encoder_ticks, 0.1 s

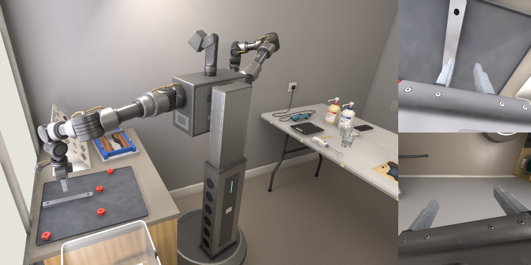R joints -11 122 9 121 -69 25 132, 364 -504 300, 0 0 -100, 0 100 0, 110. L joints 92 104 -111 86 -71 1 -32, 202 731 67, 0 -1 -100, 97 -25 0, 38. Torso joints 759. Base. Camera -939 873 869, 69 -57 -45, -62 -78 4
1924,3437,2150,3428,1259,2328,3545,110,3093,3234,780,3030,1244,2060,1683,38,759,0,0,2048

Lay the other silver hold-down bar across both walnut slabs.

1923,3437,2150,3427,1259,2328,3544,110,3072,3251,763,2984,1279,2080,1617,38,759,0,0,2048
